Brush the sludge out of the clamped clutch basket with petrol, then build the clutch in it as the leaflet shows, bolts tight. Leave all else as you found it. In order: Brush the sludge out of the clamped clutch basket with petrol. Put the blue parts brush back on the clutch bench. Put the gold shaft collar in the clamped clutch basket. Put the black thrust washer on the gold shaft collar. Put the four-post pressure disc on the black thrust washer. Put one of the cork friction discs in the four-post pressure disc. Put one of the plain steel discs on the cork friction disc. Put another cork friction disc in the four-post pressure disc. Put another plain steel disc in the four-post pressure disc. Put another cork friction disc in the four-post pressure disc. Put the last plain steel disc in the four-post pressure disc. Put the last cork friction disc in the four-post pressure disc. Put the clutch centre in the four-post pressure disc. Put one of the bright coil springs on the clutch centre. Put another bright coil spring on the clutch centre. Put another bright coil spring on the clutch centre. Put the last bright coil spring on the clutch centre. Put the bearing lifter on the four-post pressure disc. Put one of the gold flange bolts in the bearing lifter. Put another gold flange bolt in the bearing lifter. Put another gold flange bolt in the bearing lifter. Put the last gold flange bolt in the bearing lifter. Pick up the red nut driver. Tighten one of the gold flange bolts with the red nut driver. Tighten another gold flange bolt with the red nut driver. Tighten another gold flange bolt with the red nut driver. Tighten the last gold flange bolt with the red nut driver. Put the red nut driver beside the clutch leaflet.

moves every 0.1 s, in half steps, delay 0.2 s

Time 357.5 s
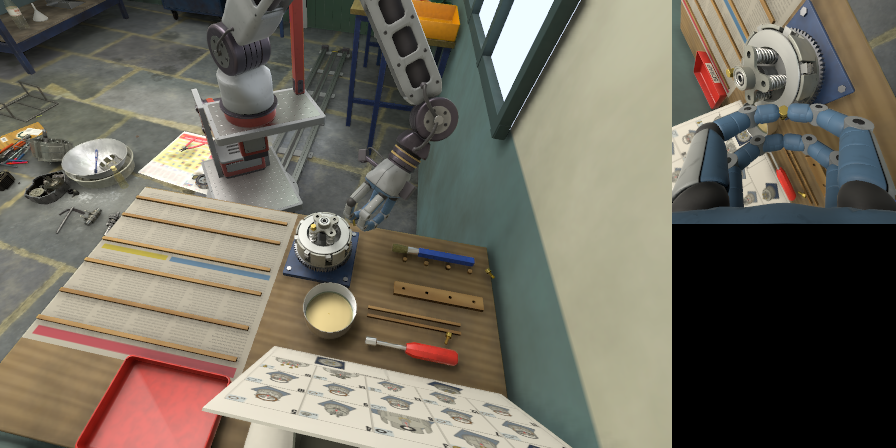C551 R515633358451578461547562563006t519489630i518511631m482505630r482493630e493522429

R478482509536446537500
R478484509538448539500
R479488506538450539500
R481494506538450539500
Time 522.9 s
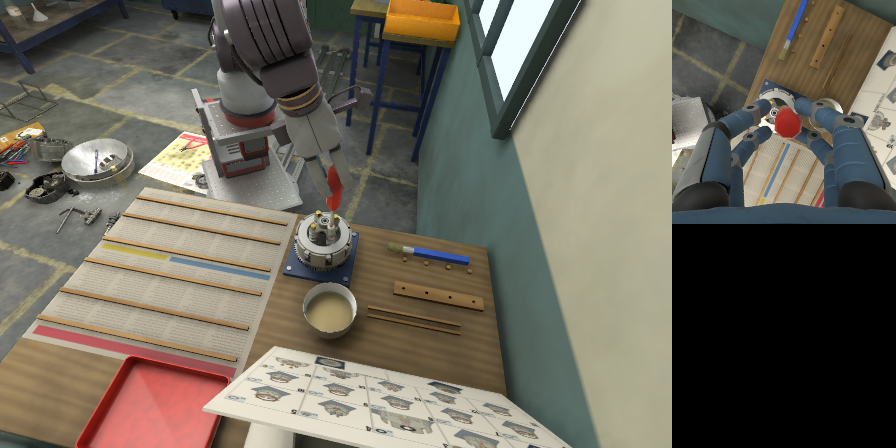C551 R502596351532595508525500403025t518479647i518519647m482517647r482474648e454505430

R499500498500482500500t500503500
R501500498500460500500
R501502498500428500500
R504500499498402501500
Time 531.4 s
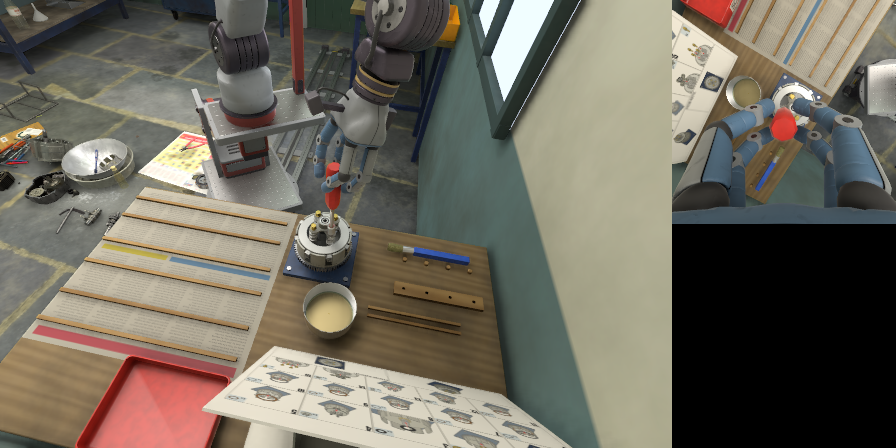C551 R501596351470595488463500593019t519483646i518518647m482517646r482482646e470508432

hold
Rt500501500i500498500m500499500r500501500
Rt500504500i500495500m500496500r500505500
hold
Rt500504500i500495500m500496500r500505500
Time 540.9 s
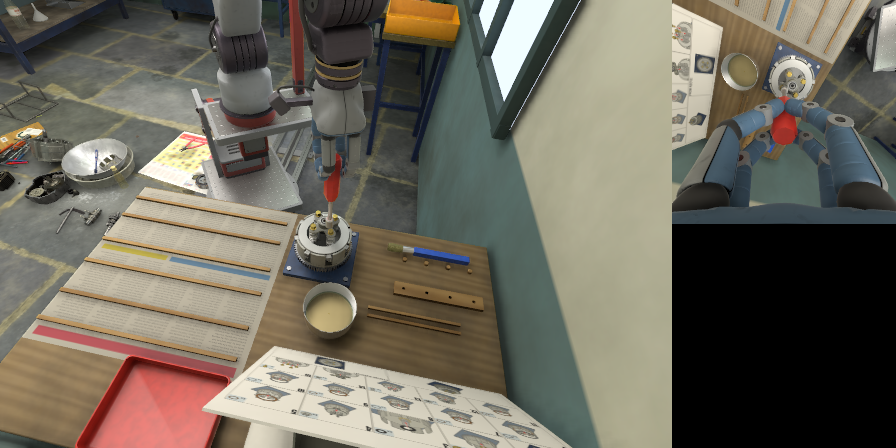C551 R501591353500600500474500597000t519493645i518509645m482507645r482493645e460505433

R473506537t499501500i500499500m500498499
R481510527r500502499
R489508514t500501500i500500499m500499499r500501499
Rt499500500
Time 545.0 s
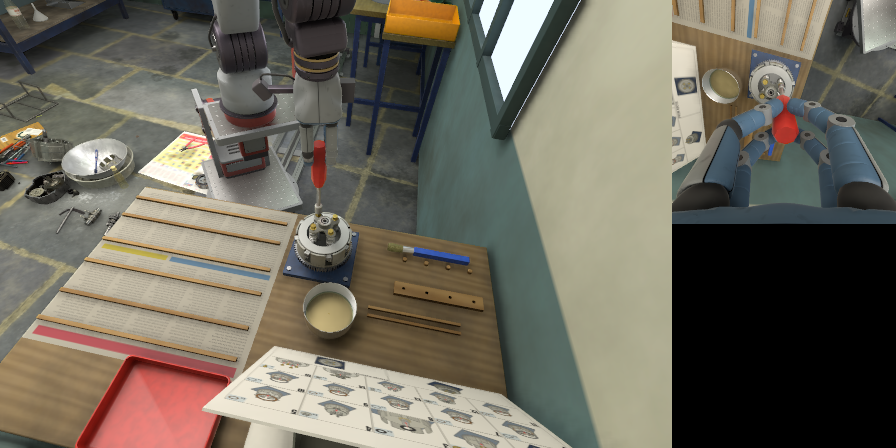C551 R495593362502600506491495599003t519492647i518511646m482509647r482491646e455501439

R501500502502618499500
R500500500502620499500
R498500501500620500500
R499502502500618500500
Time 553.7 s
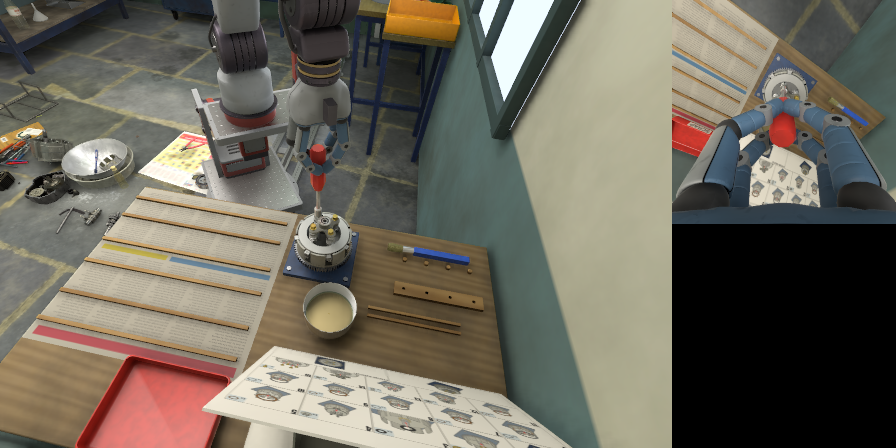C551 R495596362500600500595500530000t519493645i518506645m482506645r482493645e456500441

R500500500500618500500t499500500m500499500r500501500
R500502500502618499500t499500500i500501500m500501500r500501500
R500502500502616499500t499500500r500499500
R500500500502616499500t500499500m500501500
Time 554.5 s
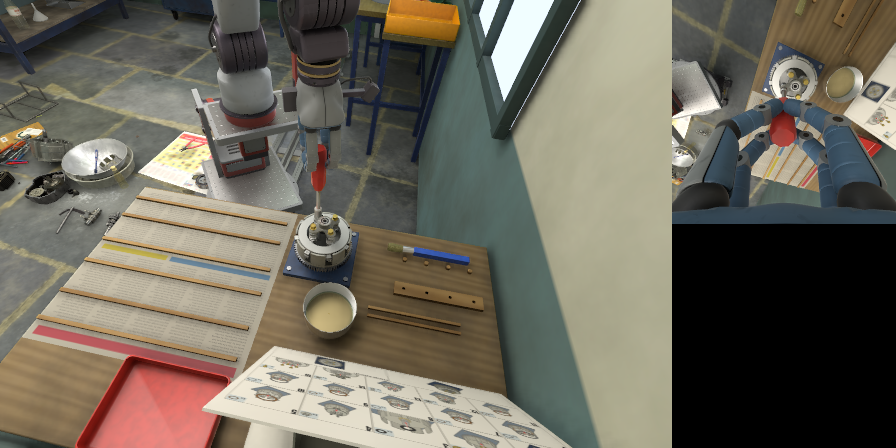C551 R495596362500600500513500401000t519492646i518507645m482507645r482492645e456500441

R500502500500616500500
R500500500500616500500
R500500500502618499500i500501500m500501500r500500501
R500502500502618499500t499500500
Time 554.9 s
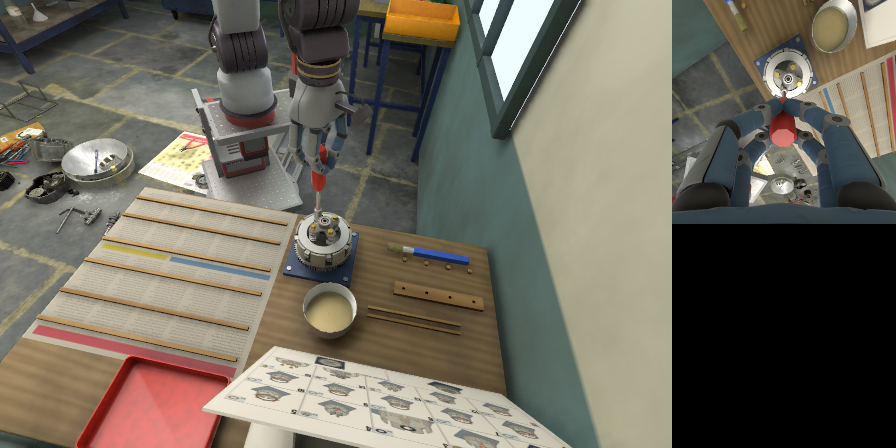C551 R495596362500600500433500426000t519492646i518507646m482507646r482492646e456500441

R500502500500616500500r500499500
R500502500500616500500t500499500
R500500500502618499500
R500500500502618499500
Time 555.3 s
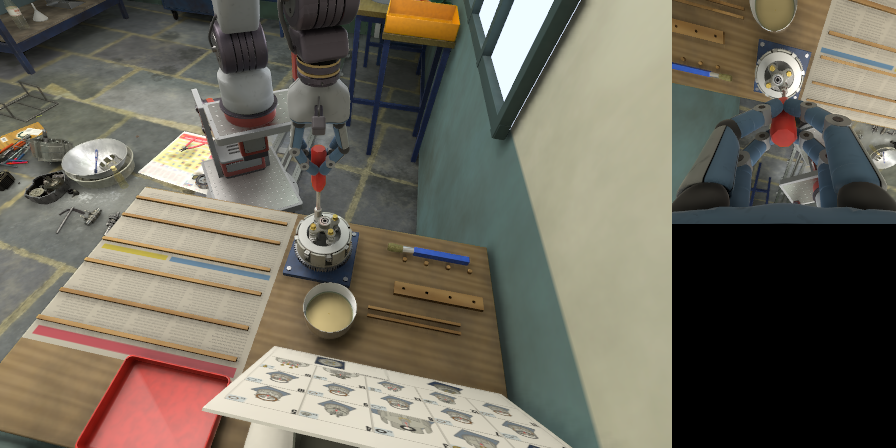C551 R495596362500600500400500504000t518492646i518507646m482508646r482492646e456500441

R500502500500602500500
R500500500500558500500t500502499i500498499m500498499r500502499
R500500500i500497499m500497499r500503499
Rt499503499i500496499m500496499r500504499
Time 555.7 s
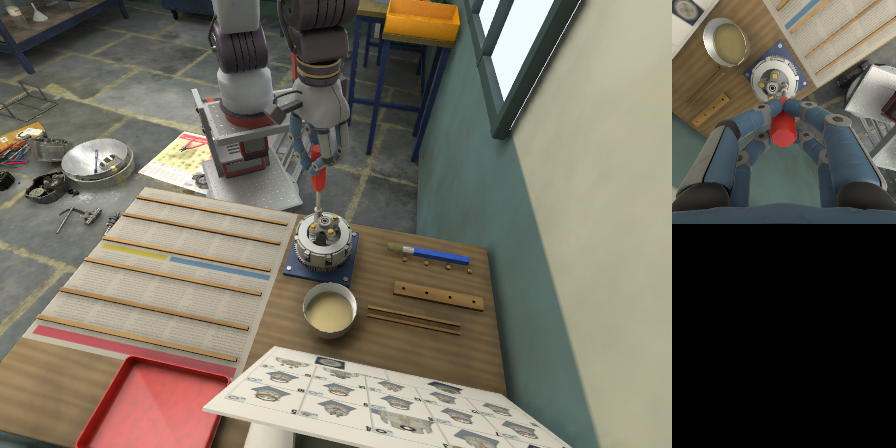C551 R495596362501600500436501577000t519491646i518507645m482507646r482492646e456500441

R500500500500500500500t499504499i500495498m500495498r500505498
Rt499503499i500496498m500496498
Rt500499499i500500499m500500499r500500499
Rt500494501i500507501m500507501r500494501
Rt500492501i500510501m500510501r500491501
Rt499492502i500510502m500510502r500491502
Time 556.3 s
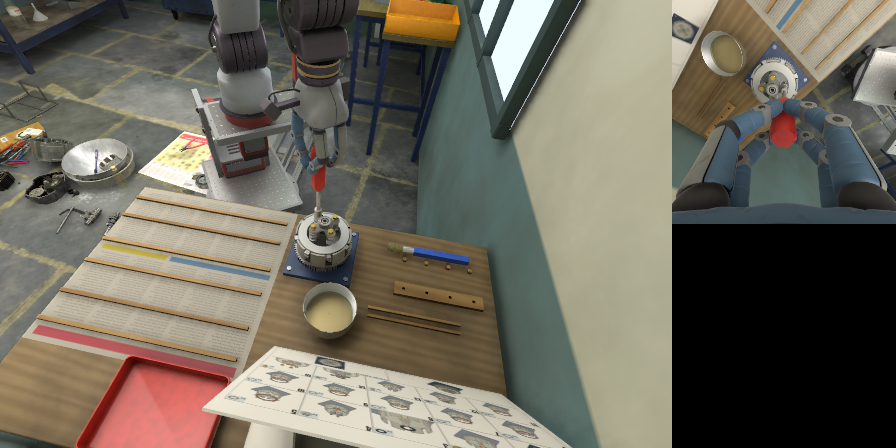C551 R495596362501600500442500582000t519492646i518507645m482507645r482492645e456500441

Ri500508501m500508501
Rt500498500i500506501m500506501r500498500
Ri500505501
hold
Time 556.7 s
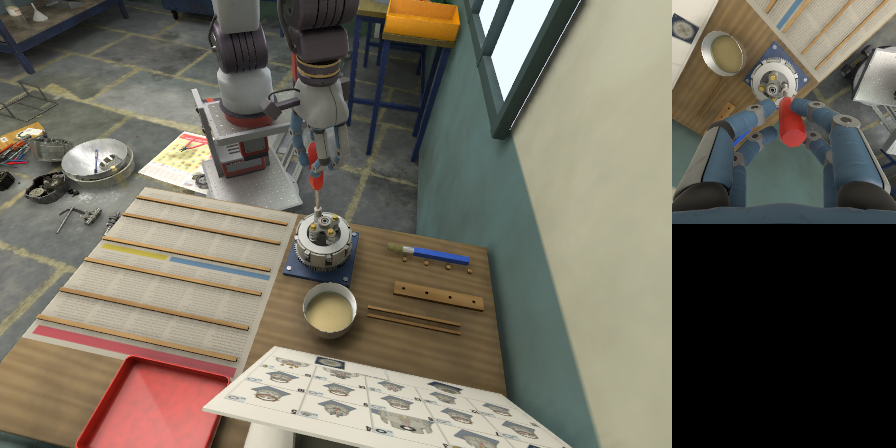C551 R495596362501600500442500582017t518483647i518516646m482517647r482483647e456500441

Ri500499500m500499500
R500500500500494500500i500497500m500497500
R500500500500478500500
R500500500500452500500
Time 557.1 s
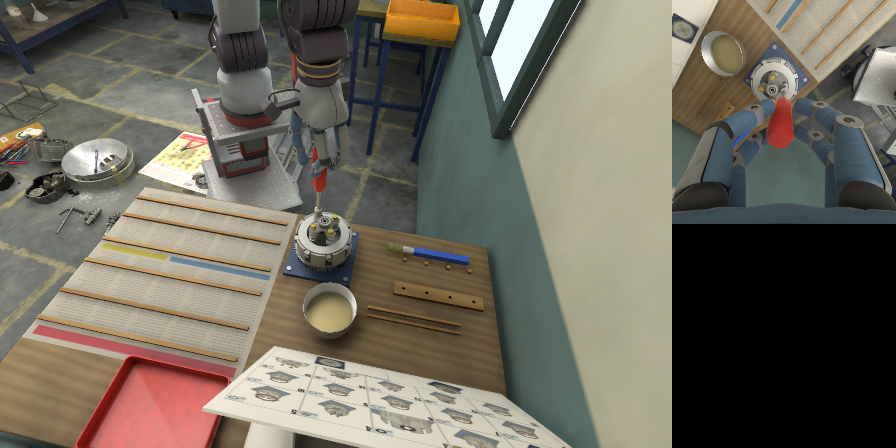C551 R495596362501600500442500581020t519483647i518519647m482519647r482483646e456500441

R500500500500418500500
R500500500498394501500
R500500500498384501500
R500500500498382501500
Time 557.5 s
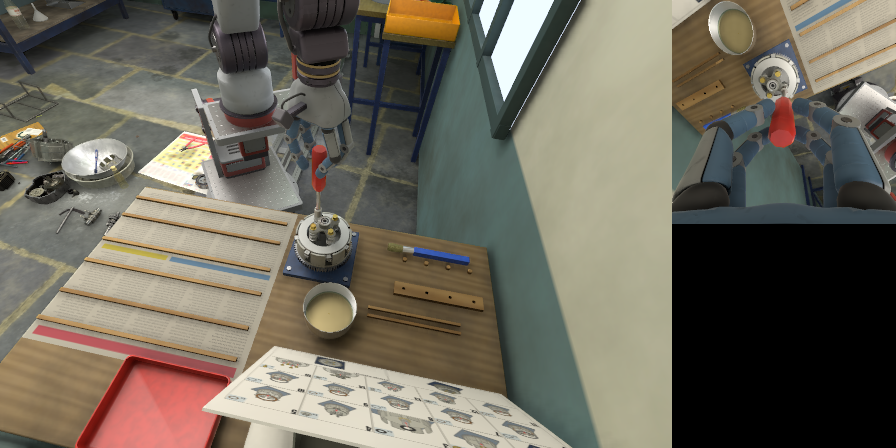C551 R495596362501600500412500547018t519483647i518517647m482517647r482483646e456500441

R500500500498380501500
R500500500500380500500
R500500500500382500500
R500500500498382501500
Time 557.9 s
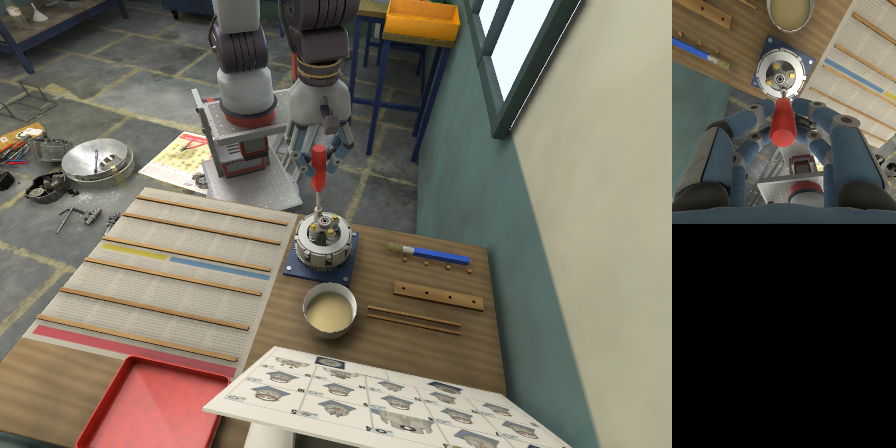C551 R495596362500600500408500461018t519483647i518517647m482517647r482483646e456500441

R500500500498380501500
R500500500500380500500
R500500500500382500500
R500500500498382501500
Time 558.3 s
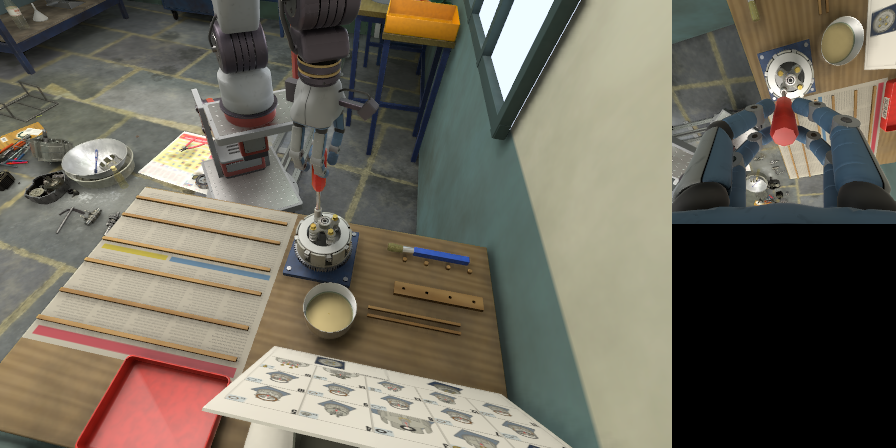C551 R495596362500600500462500408018t519483647i518517647m482517647r482483646e456500441

R500500500498382501500
R500500500500382500500
R500500500500380500500
R500500500500380500500
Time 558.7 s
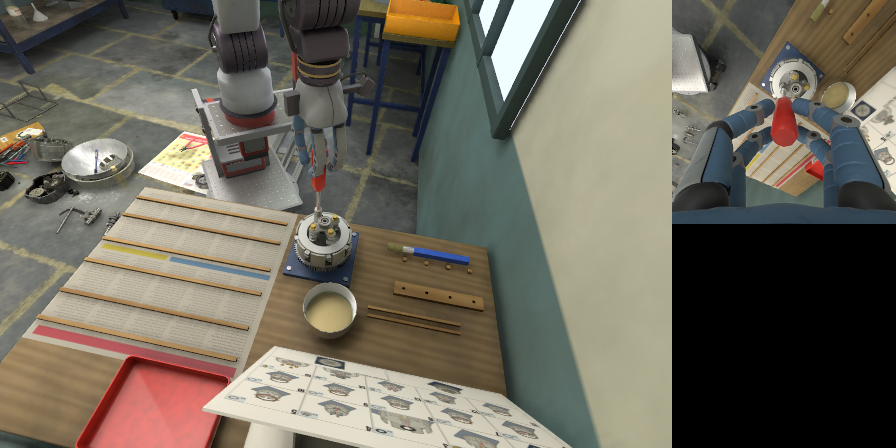C551 R495596362500600500556500417018t519483647i518517647m482517647r482483646e456500441

R500500500498382501500
R499500498498382501500
R500500500498380501500
R500500500500380500500
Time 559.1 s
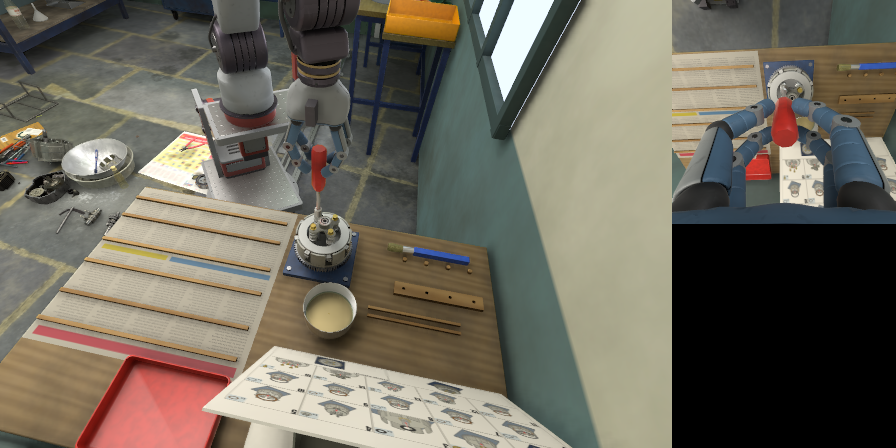C551 R495596362500600500600500492018t519483647i518517647m482517647r482483646e456500441

R500500500500382500500
R500500500498382501500
R500500500498380501500
R500500500498380501500
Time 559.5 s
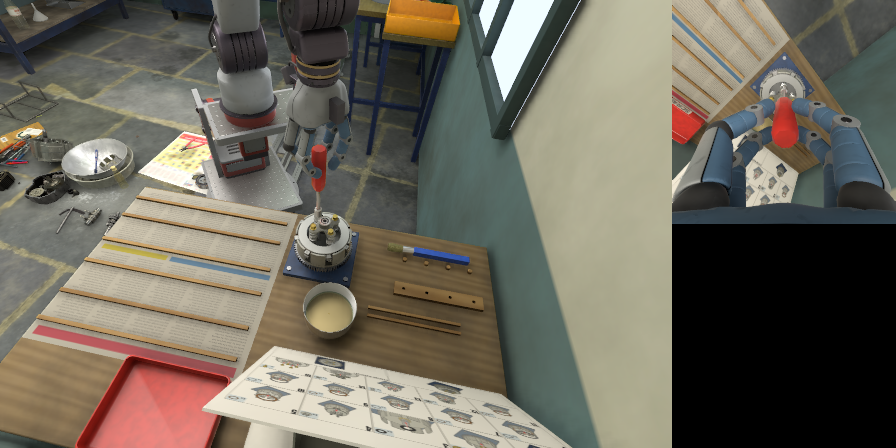C551 R495596362501600500569499572018t519483647i518517647m482517647r482483646e456500441

R500500500498382501500
R500500500500396500500
R500500500500440500500
hold
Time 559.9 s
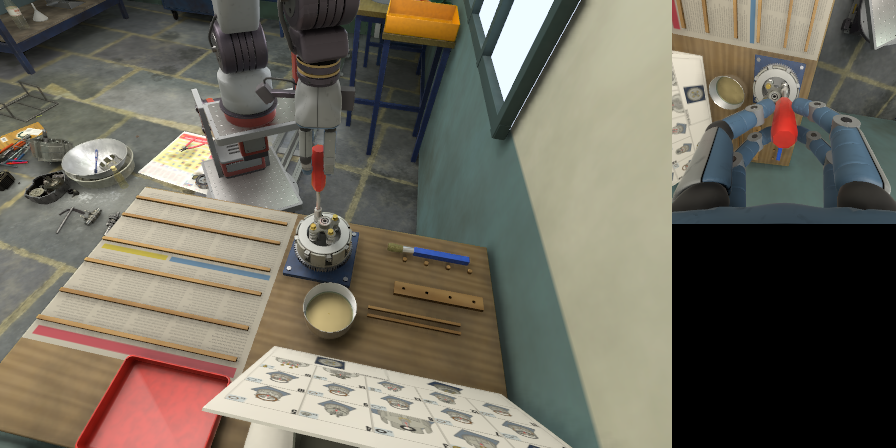C551 R495596362500600500489500599018t519483647i518517647m482517647r482483646e456500441

hold
R500500500500500500500
R500500500
hold
Rt500502500i500497500m500497500r500502500
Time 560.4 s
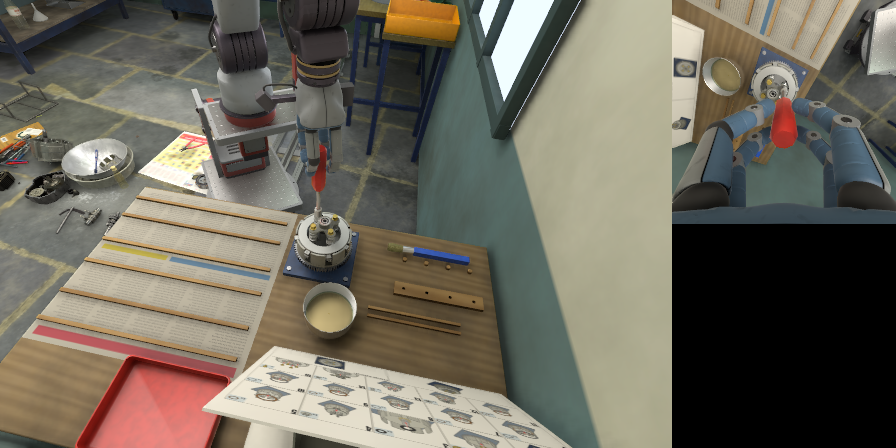C551 R495596362501600500472500596018t519483647i518517647m482517647r482483646e456500441

Rt500505500i500494500m500494500r500504500
Rr500504500
Rt500505500i500495499m500495499r500504500
Rt500502500i500496499
Rt500508496i500487494m500487494r500512495
Rt500515493i500478489m500478489r500521490
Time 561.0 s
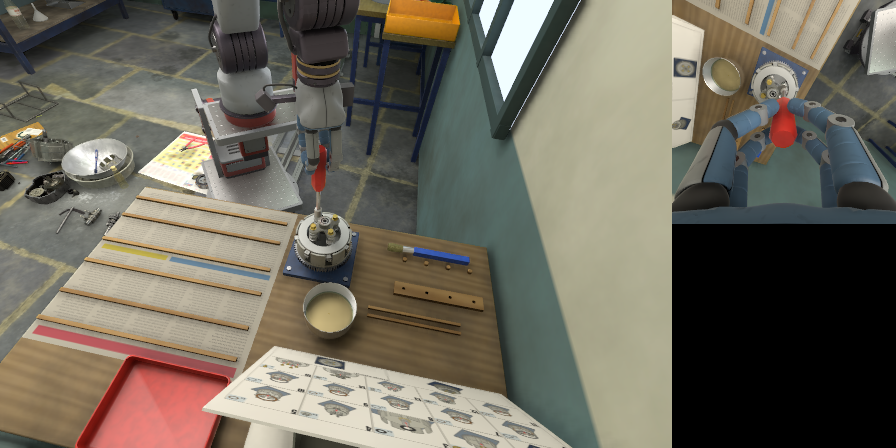C551 R495596362501600500472500596007t519488647i518511647m482511647r482487646e456500441

Rt500516492i500477488m500477488r500523488
R500500500500502500500t500513494i500481490m500481490r500519490
R500500500500510500500t499511495i500484492m500484492r500517492
R500498500500520500500t499509496i500486493m500487494r500515493
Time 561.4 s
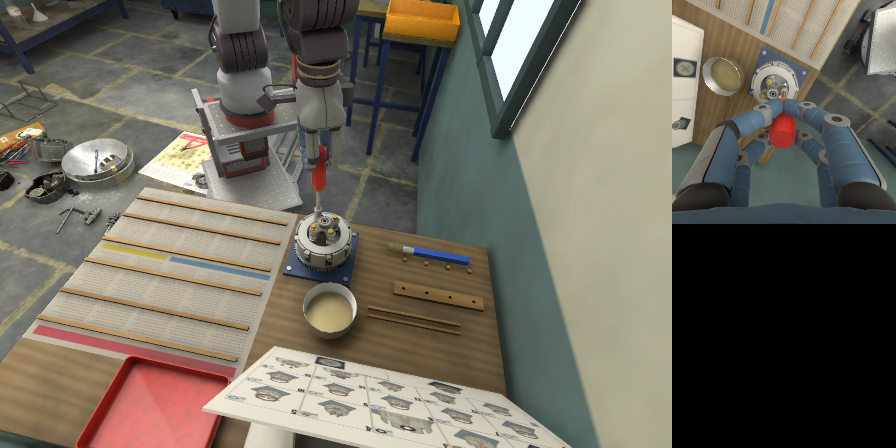C551 R495596362501600500472500596000t519493645i518505644m482504644r482493645e456500441

R500498500500536500500t499508497i500488494m500489495r500513494
R500500500500558500500t499507497i500490495m500490495r500511495
R500500500502586499500t499505498i500492497m500492497r500509497
R500500500502606499500t499504499i500494498m500495498r500507498
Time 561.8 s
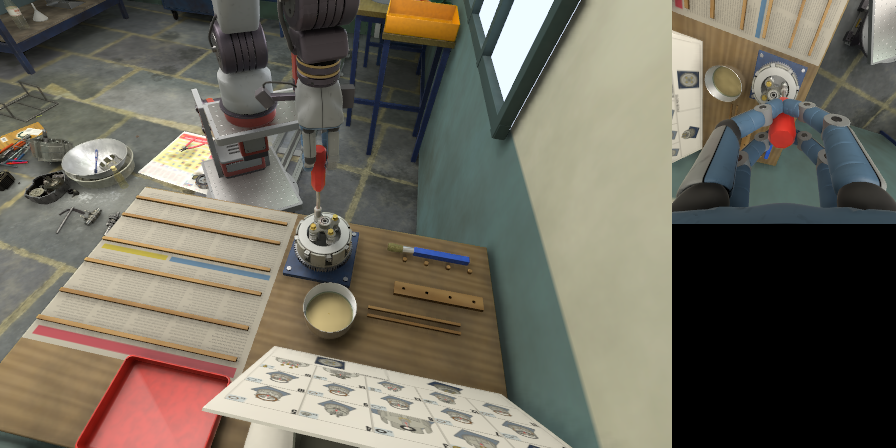C551 R495596362501600500483500599000t519493645i518505644m482504644r482492645e456500441

R500500500502614499500t499503499i500496498m500496499r500505498
R500500500500616500500t499502499i500498499m500498499r500504499
R500500500501616502500t499501500i500499500m500499500r500502500
R500500500502616499500t499500500i500499500m500501500r500501500
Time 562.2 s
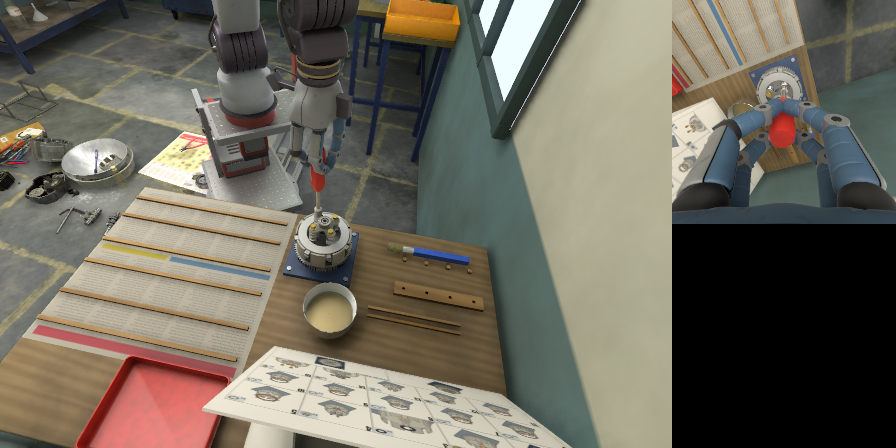C551 R495596362501600500557499582000t519493646i518506645m482505645r482492645e456500441

R500500500502618499500i500501500
R500500500502618499500m500501500r500500499
R502502499502616499500t500499500i500501500r500499500
R500500500500616500500
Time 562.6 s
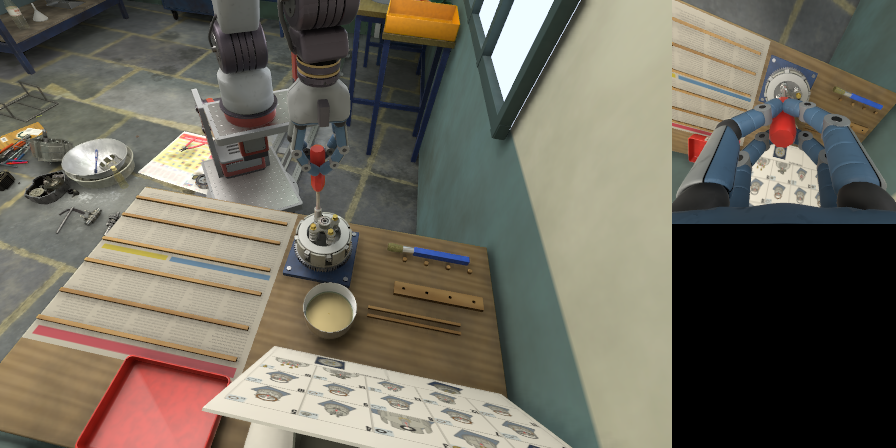C551 R495596362500600500598500520000t519492646i518506646m482506645r482492646e456500441

R500500500500618500500i500501501m500501501
R500500500502618499500t499500500
R500500500502616499500i500499500r500501500
R500500500500616500500i500498500m500498500
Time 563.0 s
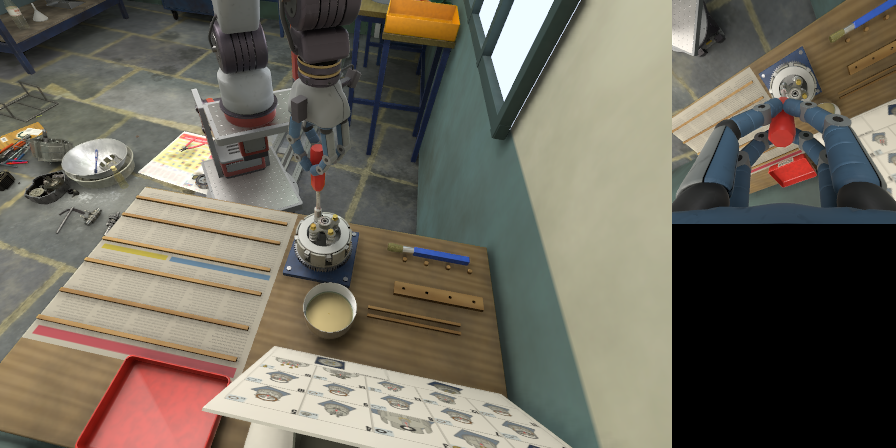C551 R495596362500600500578500438000t519492646i518507645m482507645r482491646e456500441

R500500500500618500500
R500500500502618499500i500499500r500499500
R500502500502616499500m500499500
R500502500500616500500
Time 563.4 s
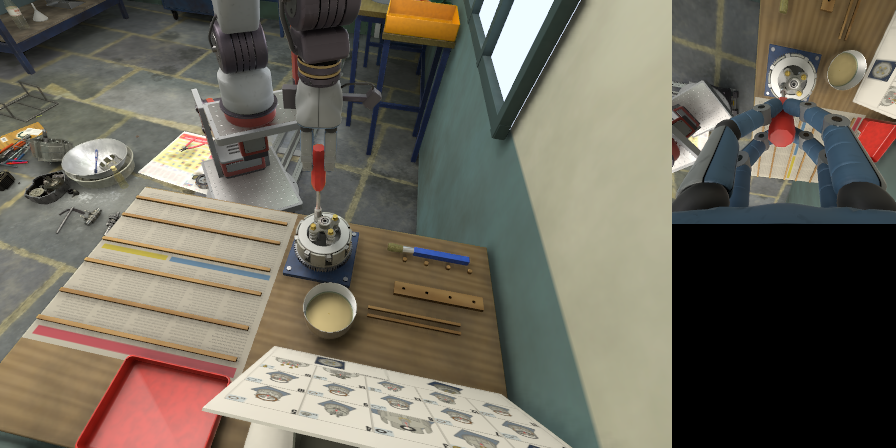C551 R495596362500600500503500400000t519491646i518507646m482508646r482491646e456500441

R500500500500616500500
R500500500500618500500
R500500500502618499500
R501500502502616499500
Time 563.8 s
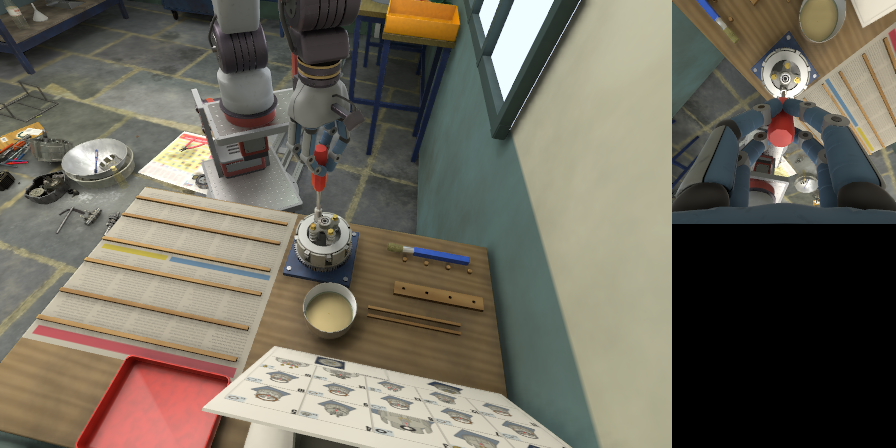C551 R495596362500600500418500442000t519491646i518507646m482507646r482491646e456500441

R500500500500616500500
R500500500500616500500
R500500500502618499500
R500500500502604499500
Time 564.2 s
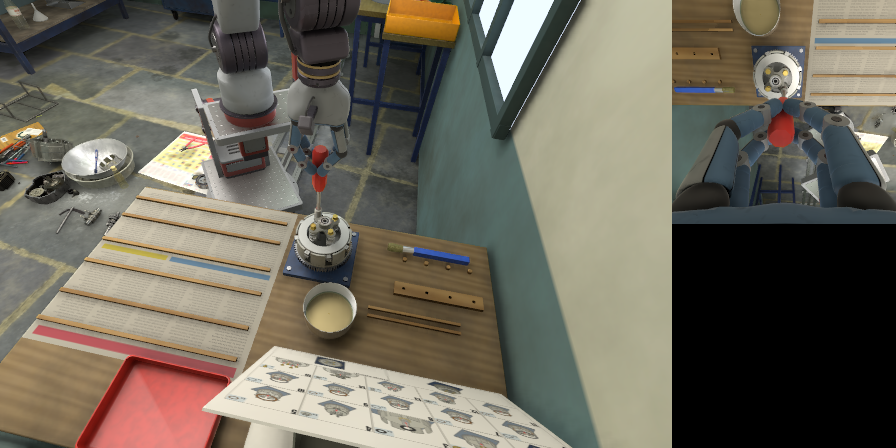C551 R495596362500600500403500525000t519491646i518507646m482507646r482490646e456500441

R500500500500558500500
R500500500500518500500
hold
hold
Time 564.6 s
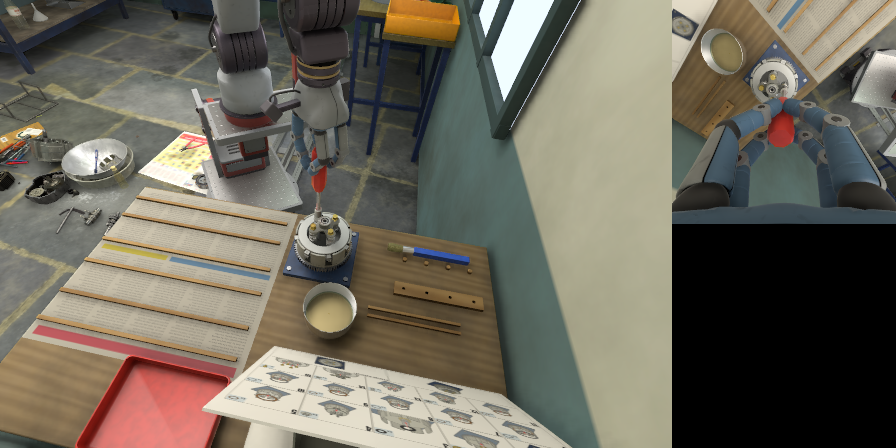C551 R495596362501600500440500580000t519491646i518507646m482507646r482490646e456500441

Rt499500500i500501500m500500499
Rt499498500i500503500m500503500r500498500
Rt499494500i500507500m500507500r500495500
Rt500493501i500509501m500509501r500493501
Rt500493501r500494501
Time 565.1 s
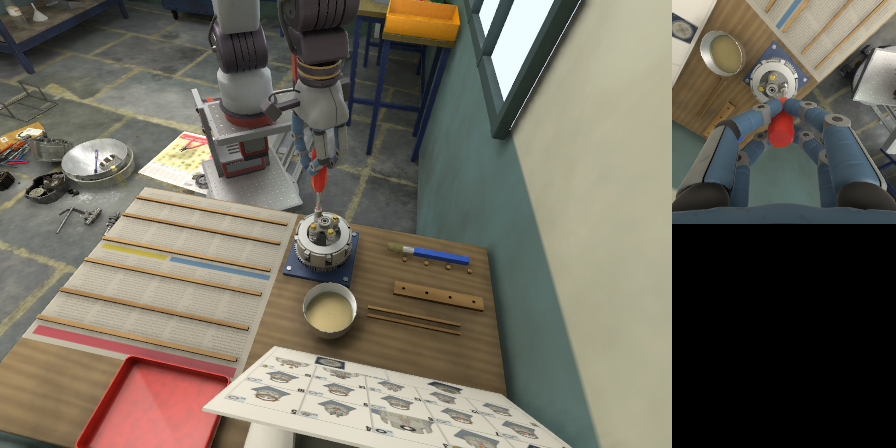C551 R495596362501600500442500582002t519490646i518508646m482508646r482490646e456500441

Rr500495500
Rt499497500i500502500m500502500r500496500
Rt499498500
hold
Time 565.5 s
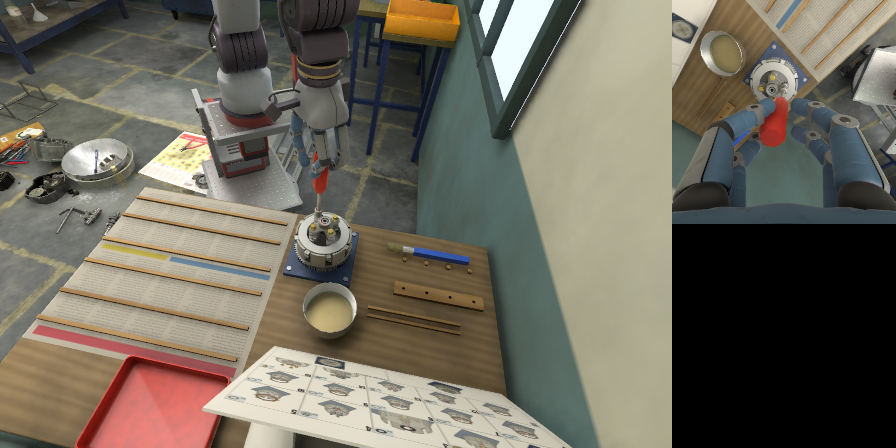C551 R495596362501600500442500582017t519483647i518516647m482516647r482483646e456500441

hold
R500500500500494500500t499500500r500500501
R500500500500478500500t499501500
R500500500498452501500r500501501
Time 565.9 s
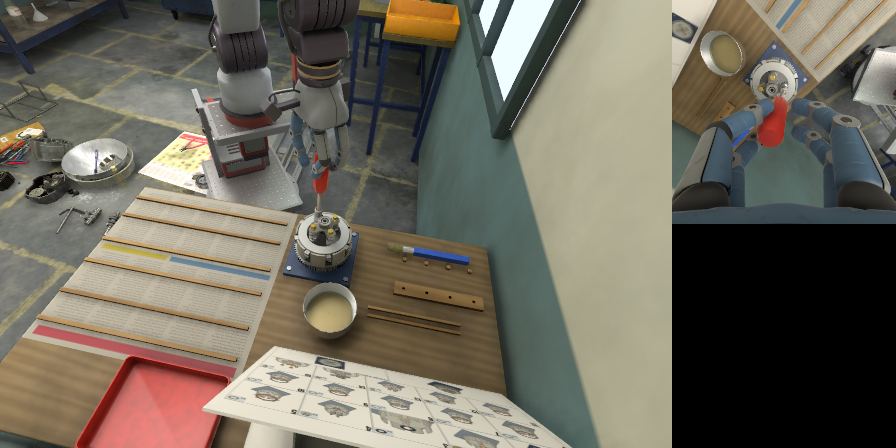C551 R495596362501600500442500582019t519482647i518516647m482517647r482482646e456500441

R500500500498418501500
R500500500500394500500t499501500
R500502500500384500500r500502500
R500500500498382501500r500501499
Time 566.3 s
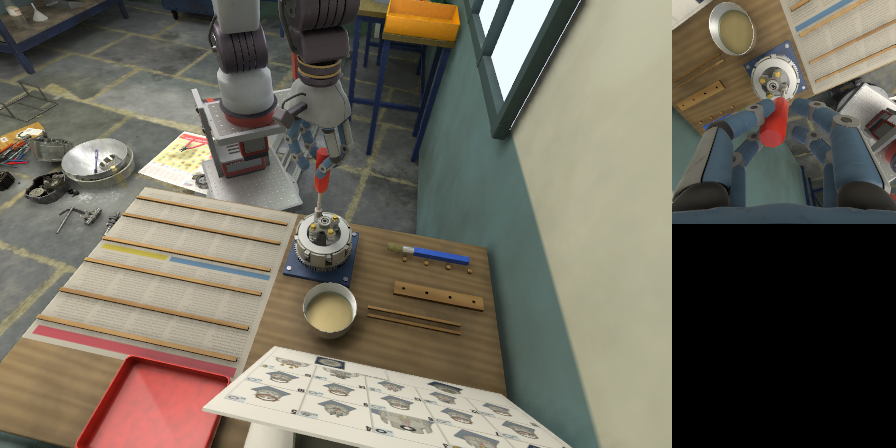C551 R495596362500600500412500547018t518483647i518516647m482517647r482482647e456500441

R500500500498380501500t501500500
R500500500500380500500
R500500500500382500500
R500500500498382501500
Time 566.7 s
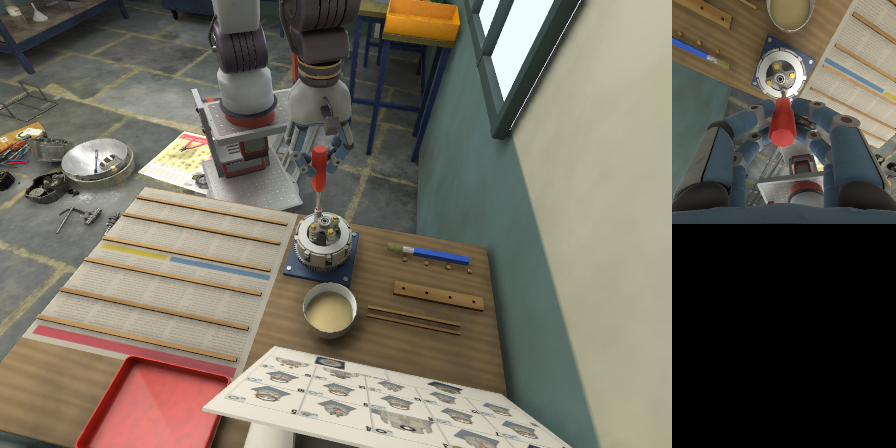C551 R495596362500600500404500472017t518483647i518516647m482517647r482483647e456500441

R500500500498380501500
R500500500500380500500
R500500500500382500500
R500500500500382500500
